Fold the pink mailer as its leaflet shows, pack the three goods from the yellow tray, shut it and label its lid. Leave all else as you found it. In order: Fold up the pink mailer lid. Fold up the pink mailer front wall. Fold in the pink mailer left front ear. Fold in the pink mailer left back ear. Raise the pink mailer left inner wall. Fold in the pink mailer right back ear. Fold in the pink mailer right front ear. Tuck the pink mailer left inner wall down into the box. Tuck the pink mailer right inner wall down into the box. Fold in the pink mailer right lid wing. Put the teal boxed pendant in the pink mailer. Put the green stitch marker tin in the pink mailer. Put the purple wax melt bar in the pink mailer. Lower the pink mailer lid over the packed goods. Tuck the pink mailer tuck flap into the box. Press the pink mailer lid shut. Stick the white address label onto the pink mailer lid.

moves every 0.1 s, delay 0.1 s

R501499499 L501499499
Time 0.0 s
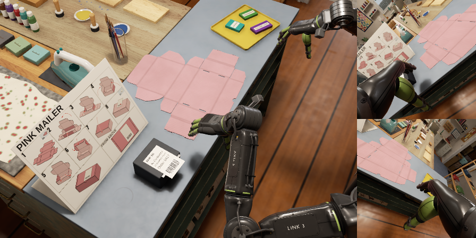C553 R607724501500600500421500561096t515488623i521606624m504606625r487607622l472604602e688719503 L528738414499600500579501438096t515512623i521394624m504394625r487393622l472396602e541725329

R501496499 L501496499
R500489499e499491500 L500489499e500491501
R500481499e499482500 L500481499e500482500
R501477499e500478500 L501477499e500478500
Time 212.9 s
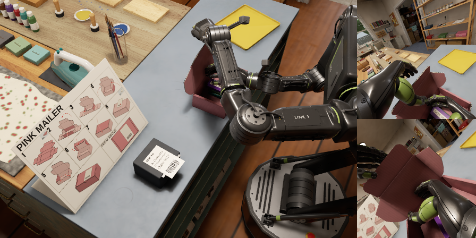C553 R531748491405504469469501595052t515514624i521580626m504580625r487581622l472583610e648776512 L531707499517592535544524414070t515496624i521411625m504411626r488410622l473410609e548683388

L489476507
L480484511
L474492514
L474499514
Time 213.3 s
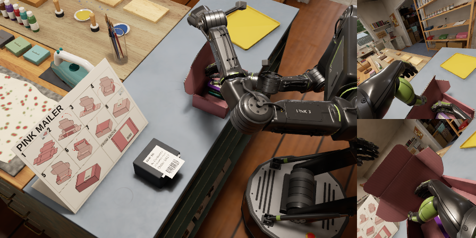C553 R532748491405504469469501595052t515514624i521580626m504580625r487581622l472583610e648776512 L524698503517592535544524414070t515496624i521411625m504411626r488410622l473410609e547681396

L480511511
L487521507
L494525503
L498523501e499509497
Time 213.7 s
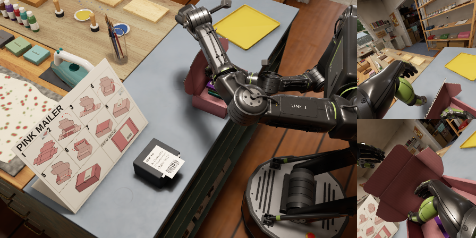C553 R531748491405504469469501595052t515514624i521580626m504580625r487581622l472583610e648776512 L516703507517592534544524414070t515496624i521411625m504411626r488410622l473410609e546685401

Rm501502500 L501516500e499506497
L501507500e500504497
L501503500
hold
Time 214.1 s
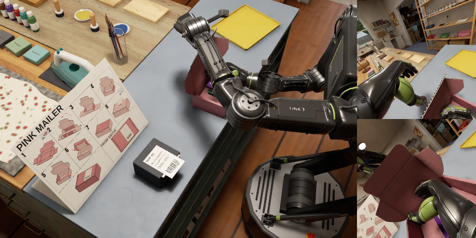C553 R532748491405504469469501595052t515514624i521580626m504580625r487581622l472583610e648776512 L516710507517592535544524414070t515496624i521411625m504411626r488410622l473410609e546688400

hold
Rm500502500
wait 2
Rm499502501 L507497497
L513496494
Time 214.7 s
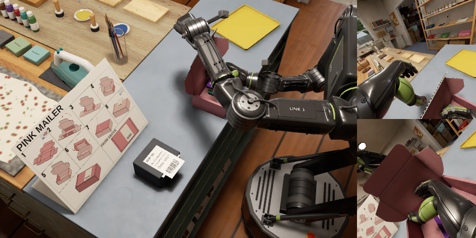C553 R532748491405504469469501595052t515514624i521580626m504580625r487581622l472583610e648776512 L516711507517592535544524414070t515496624i521411625m504411626r488410622l473410609e546688400

L515495493
L515495493
L515497494t501500500
Rm501503500 L513501494
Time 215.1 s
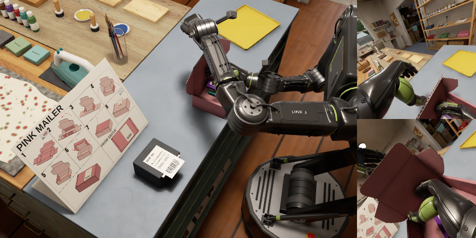C553 R532748491405504470470501595052t515514624i521580626m503579626r487581622l472583610e648776512 L522709504516592535545525414069t514495624i521411625m504411626r488410622l473410609e546687395

L512503495
Rm501504500 L512504495
L514507494t502502500
Rm501505500 L515510493
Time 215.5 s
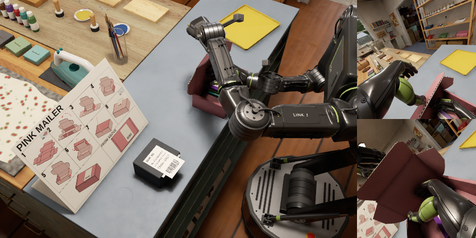C553 R532748491405504470470501595050t515514624i521579625m504579625r487581622l472583610e648776511 L527710501516592535544525414068t514494624i521411625m504411626r488410622l473410609e547687391

Ri500503500 L513512494t503503500e502499489
L510512496t503504500e501501493
Ri500505500m501506501 L507508499e500503497
L503504500t503504500e500502498
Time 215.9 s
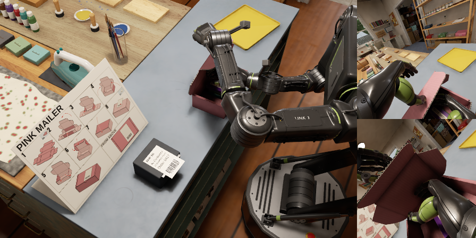C553 R532748490405504470470501595049t515514624i521577625m504579625r487581622l473583610e648776511 L532715498516592535544524414068t515494624i521411625m504411626r488410622l473410609e547687386

Ri500507500 Lt503504500
L501502501
Ri500508501m502506501 Lt502505500
hold
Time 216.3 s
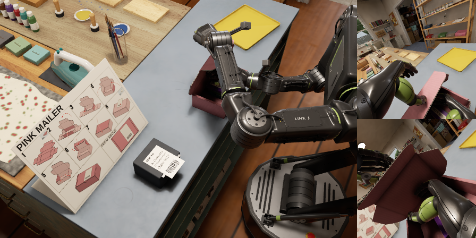C553 R532748490405505469469501595050t515514624i521577625m503580625r487581622l473583610e648776512 L532715498517592535544524414069t515495624i521411625m504411626r488410622l473410609e547688386

Ri501509501m502506501 L502502501
L505506499
Ri501510501 L507511497
L502514500t502506500
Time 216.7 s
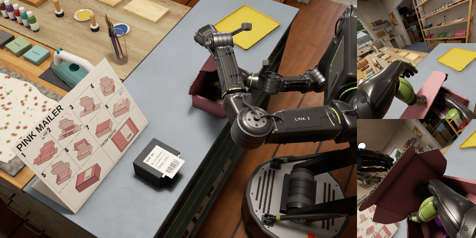C553 R532748490405504469469501595050t515514624i521577625m504580625r487581622l473583610e648776512 L533717498516592535544525414068t515494625i521411625m504411626r488410622l473410609e547688385

Ri501511501 L495515503t502507499
Ri501511500 L491514506
Ri501511500 L489514507
Rm501503500 L486512508
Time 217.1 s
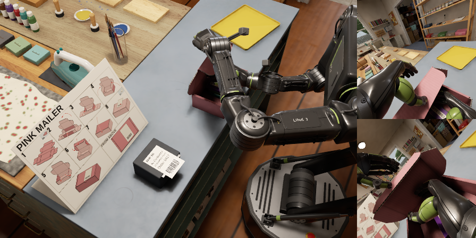C553 R532748490405505469469501595053t515514624i521580626m505582626r487581622l472583610e648776512 L531722499517592534544524414072t518498624i521411625m504411626r488410622l473410609e547691386

L484509509t498503500
Rm500501500 L484506508t497501500
Ri500504499m500499500 L488504506t496499500
Ri500501499m499497499 L497498502t495498500
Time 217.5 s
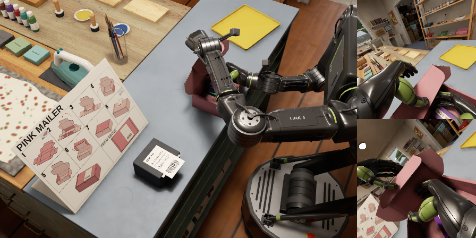C553 R532748491405504469469501595058t515514624i521587626m505585626r487581622l472583610e648776512 L525725503517592534544524414074t519500624i521411625m504411626r488410622l473410609e546694391

Ri500499499m499496499 L505491498t494497500
Ri500497500 L508487496e501491494
Ri500494500 L507487496t495497501e502488493
L505485497e501491497
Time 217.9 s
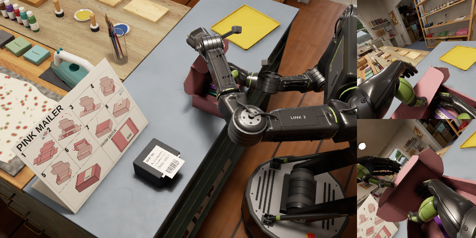C553 R531748491405504469469501595054t515514624i521584625m504581625r487581622l472583610e648776512 L527720501517592535545524414072t515497624i521411625m504411626r488410622l473410609e546690389

Ri500496500 L504484499t497498500e501493499
L499484501t498498500
L496487503t499498500
L495487504t500499500
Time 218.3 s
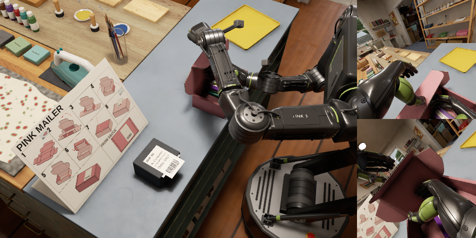C553 R531748491405504469469501595052t515513624i521581625m504580625r487581622l472583610e647776512 L526714501517592535545524414069t512495625i521411625m504411626r488410622l473410609e547688390

L495489504t502500500
Rm500500501 L497493503t502501500
L499497501t502501500
Rm499500501
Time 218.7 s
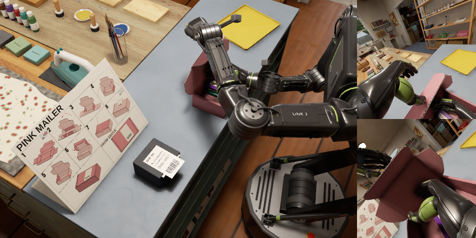C553 R531748491405504469469501595052t515513624i521581625m504580626r487581622l472583610e648776512 L525711502517592535544524414069t514495625i521411625m504411626r488410622l473410609e547687392

hold
hold
L486499498499501500500
L470499495498501500500
Rm500501499 L465503494497501500500
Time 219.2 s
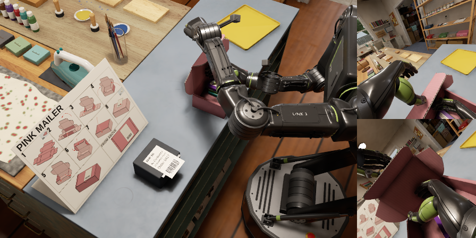C553 R532747491405504469469501595052t515514624i521581625m504580626r487581622l472583610e648776512 L520711502517593534544523413069t514495625i521411625m504411626r488410622l473410609e546689394

L467507492496502500500
L471513489496502500500
Rm501501500 L474518487
L478523485e500511498
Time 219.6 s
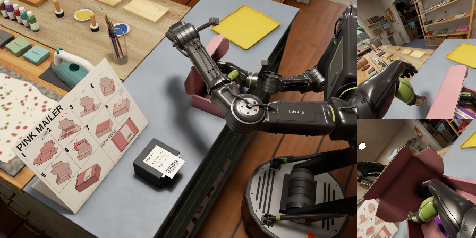C553 R531748491405504469469501595052t515514624i521581625m503580625r487581622l472583610e648776512 L508715498518594528542519411069t514495625i521411625m504411626r488410622l473410609e546691399

Rm501502500 L483525483501499501500
L489527480503498501500
L494528478504498500500
Rm500502501 L500524479504498500500
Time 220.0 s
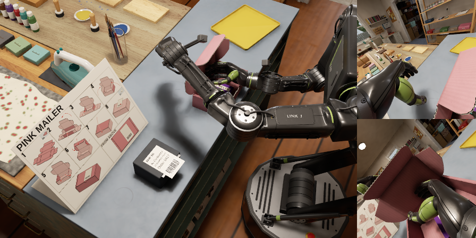C553 R532748491405504469469501595052t515514624i521581625m504580625r487581622l472583610e648776512 L500726491518594530543520412069t514495625i521411625m504411626r488410622l473410609e546698395

L505520482
L505513488501499500500
L503507494
hold
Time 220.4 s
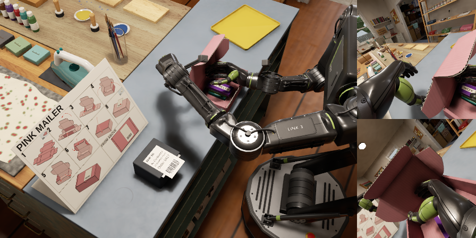C553 R532748491405504469469501595052t515514624i521581625m504580625r487581622l472583610e648776512 L500735483517592535545524414070t514495625i521411625m504411626r488410622l473410609e547705385

L502500499
L507498496
L512498491
L514498488
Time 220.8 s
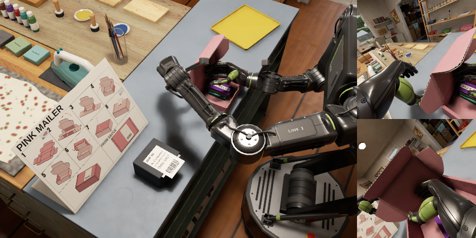C553 R532748491405504469469501595052t515514624i521581625m504580625r487581622l472583610e648776512 L501736482517592535545524414069t514495625i521411625m504411626r488410622l473410609e548705383

Rm499502500 L515498489e505496481
Rm499503500 L516499492
L516500494t502503499
Rm500505501 L516502496
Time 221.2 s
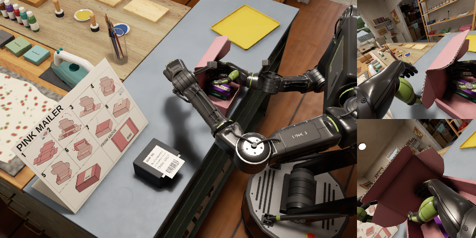C553 R532748491405504470470501595051t515514624i521580625m504578625r487581622l472583610e648776512 L508735477517592535545524414068t513493625i521411625m504411626r488410622l473410609e550704374

Rm500506501 L516502497
Ri499500501 L517501500t503504500
Rm501507501 L517500505t503505500
L513498511t504505500
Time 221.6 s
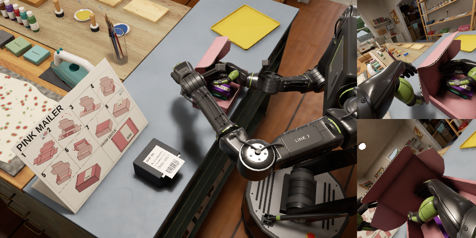C553 R532748490405504469469501595051t515514624i521580626m503578625r487581622l472583610e648776512 L514736476517592535544524414069t513494624i521411625m504411626r488410622l473410609e551704371

L509497515
L506496517
Ri501500499m500506500 L504495518t504500500
L502496517e496493511
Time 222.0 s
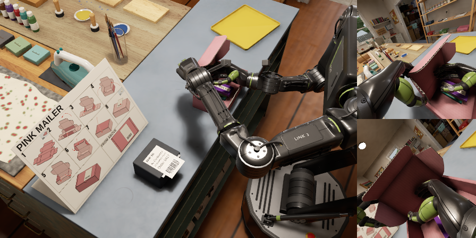C553 R532748490405504469469501595052t515514624i520580626m504581626r487581622l472583610e648776512 L518735481517592534544524414074t514499624i521411625m504411626r488410622l473410609e550703375

Rm500504500 L501497514t504498501e496494511
L501497510t503497501
Rm500502500 Lt503496501
Rm500501500 L501499496t503495501
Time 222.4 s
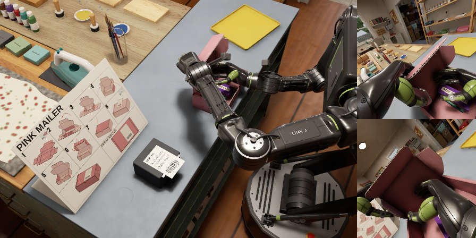C553 R532748490405504469469501595053t515514624i521580625m504583625r487581622l472583610e648776512 L518735486517592534544524414074t516500624i521411625m504411626r488410622l473410609e549701378

Rm500500501 L499500488t502495500
Rm500499500 L497500485
Rm500499500 L494500486t501497500
Rm500499500 L491500489
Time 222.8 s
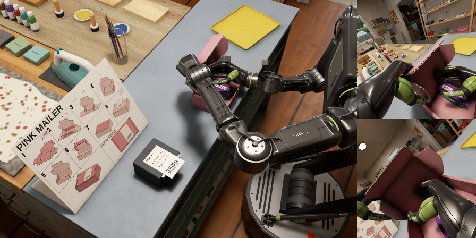C553 R532748491405504469469501595053t515514624i521580625m504583626r487581622l472583610e648776512 L517735481517592535544524414070t517495624i521411625m504411626r488410622l473410609e550703374

Rm500499500 L488500491t500498500
Rm500498500 L486500493
L485499496t499500500
L491499498t498502500
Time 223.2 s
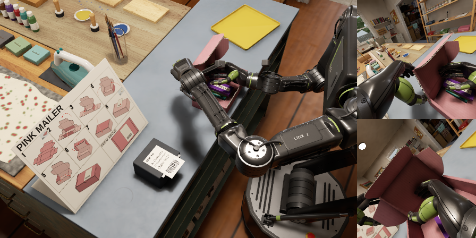C553 R532748491405504469469501595052t515514624i521580625m504581626r487581622l472583610e648776512 L512735478517592535545524414068t517494624i521411625m504411626r488410622l473410609e550704374

L497499500
hold
hold
R502499502 L498497497505500496500t500495500i500506500m500506500r500505500l500505500
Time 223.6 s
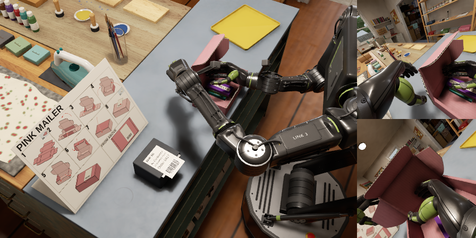C553 R532748491405504469469501595052t515514624i521580625m504580626r487581622l472583610e648776512 L509735477517592535545524414069t515495625i521411625m504411626r488410622l473410609e550704375

R503494502e501499501 L495495494509500493500t500489500i500512500m500512500r500511500l500511500
R503490502500502504500e500498501 L495495493511500491500t500489500i500512500m500512500r500511500
R504489501501501503500t500505500i500495501m500495500r500495500l500497500e499498502 L497493495511500491500t500490500i500505500m500505500r500511500l499506499
R505491498504495499500i500495500e499498512 L498493496511500491500t500497500i500505500m500505500r500505500
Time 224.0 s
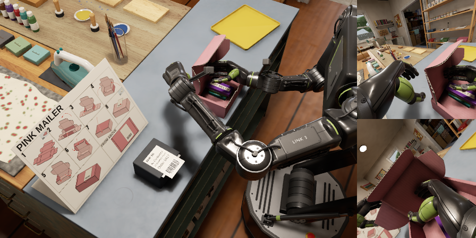C553 R532745491404502471471500596050t515514624i521579625m504579626r487580622l472582610e647776512 L507733475528583548548531418047t515484625i521423625m504422626r488422622l473421609e551710373

R507495496509490495500i500495500m500495500r500495500e498497525 L499493497511501491500t500498500r500504500l500502500
R508496496511487492500t500502500i500498500m500499500r500497500l500496500 L500493498511501490500i500501500m500502500l500502500
R508497496511486491500t501508499i499496500m500498499 L501494499511500490500t500492499i500504499m500503499
R508495496510486492500t500502500i500499500m500499500 L503495500510500491500t500497500i500502500m500502500
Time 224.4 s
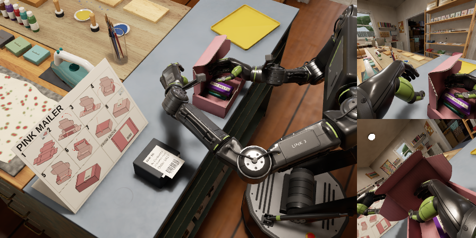C553 R535744489412517456454490588040t515520624i521574625m504575625r487575622l473577610e646773525 L507730474540569560552537423041t515481624i521426625m504425626r488426622l473423609e552716374

R509494496510486492500t500507499i500496499m500497499 L505496500508500493500t500493499i500505499m500503499
R511492498510486491500t499497500i500501500m500500501 L504497500505500495500t500502500i500498500m500499500
R512491499510486491500m500501500e485478540 L503498500503500497500
R513489501509486491500e484475541 Li500497501
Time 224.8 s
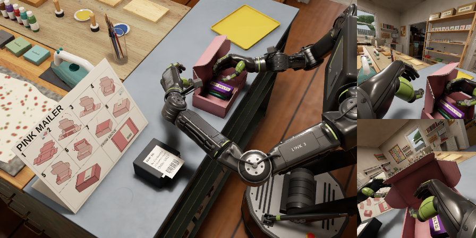C553 R540741487426536443435485575037t515521624i521573625m504574625r487575622l473576610e641766541 L508728474546560566555539426037t515479624i521427625m504426625r488426622l473423609e553719373

R513488503508486491500e485472539
R515486504508485491500
R517484507508485491500
R518483511508485491500
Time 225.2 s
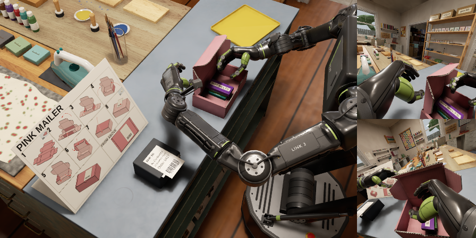C553 R546737488443550435421487559040t515520624i521574625m504574625r487575622l473576610e637757553 L508728474546560566555539426039t515480624i521426626m504426625r488426622l473423609e553720373

R520481514508485490500
R521480519508485490500
R522479525509485491500
R522480531510486492500
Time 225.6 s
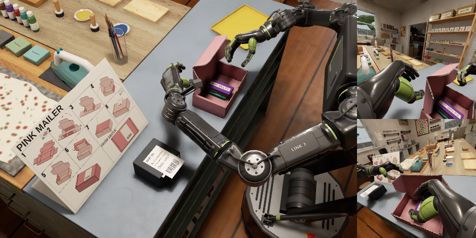C553 R555730495466565432408493539040t515520624i521574625m504574625r487575622l473576610e636739570 L508728474546560566555539426039t515480624i521426626m504426625r488426622l473423609e553720373

R520482536511487492500
R515487540512487494500
R510493542513488496500
R503500543515489497500
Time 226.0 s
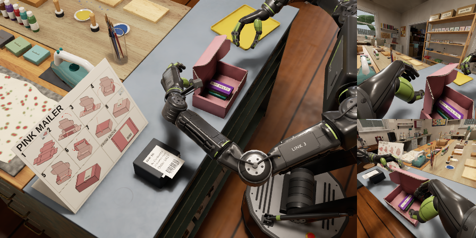C553 R564723514486580442402496518040t515520624i521574625m504575625r487575622l473576610e650717582 L508728474546560566555539426039t515480624i521426626m504426625r488426622l473423609e553720373

R495507542515489498500
R486512538512489500500
R479515533508490502500
R473513524501493505500
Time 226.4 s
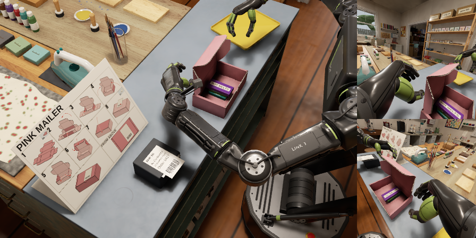C553 R558728532495589456400495502040t515520624i521574625m504575625r487575622l473576610e651716582 L508728474546560566555539426039t515480624i521426626m504426625r488426622l473423609e553720373

R470508514494495509500
R472502505489497512500 L501498499
R477499498486499512500
R479497495485500512500 L501498499501500500500
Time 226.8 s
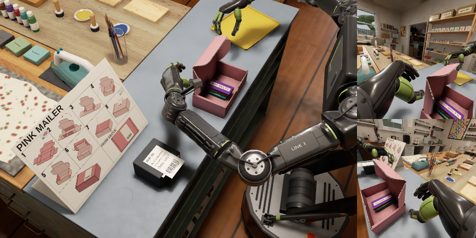C553 R547730536486582445402482498040t515520624i521574625m504575625r487575622l473576610e648721580 L508728475546560566555539426039t515480624i521426626m504426625r488426622l473423609e553720373

R480496493485500512500 L501499499
R483496491487500511500
R488497490488500509500
R493498493492500506500
